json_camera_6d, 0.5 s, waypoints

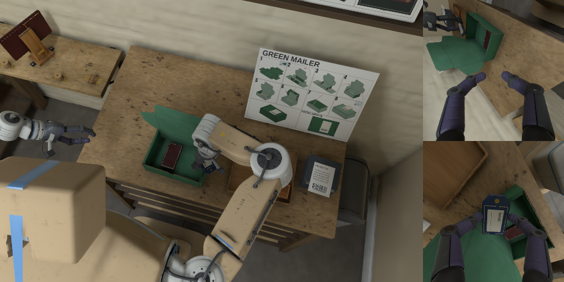R -14 73 1171, -2 31 95, -85 49 -18, 46, tips 0 -28 146, 0 34 147. L -414 -13 1109, 73 13 67, -66 42 63, 28, tips 0 23 146, 0 -22 147. Base. Camera 2073, 0 -40 -92
{"right": {"position": [-0.014, 0.073, 1.171], "rotation": [0.523, 0.813, -0.257, -0.852, 0.490, -0.182], "gripper": 0.046, "thumb": [0.000, -0.028, 0.146], "index": [0.000, 0.034, 0.147]}, "left": {"position": [-0.414, -0.013, 1.109], "rotation": [0.201, 0.898, -0.391, -0.655, 0.420, 0.628], "gripper": 0.028, "thumb": [0.000, 0.023, 0.146], "index": [0.000, -0.022, 0.147]}, "base": [0.000, 0.000, 0.000]}

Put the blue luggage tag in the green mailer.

{"right": {"position": [-0.121, 0.036, 1.195], "rotation": [-0.111, 0.954, -0.278, -0.993, -0.099, 0.060], "gripper": 0.031, "thumb": [0.000, -0.023, 0.145], "index": [0.000, 0.027, 0.146]}, "left": {"position": [-0.414, -0.012, 1.110], "rotation": [0.200, 0.898, -0.392, -0.656, 0.420, 0.627], "gripper": 0.028, "thumb": [0.000, 0.023, 0.146], "index": [0.000, -0.022, 0.147]}, "base": [0.000, 0.000, 0.000]}
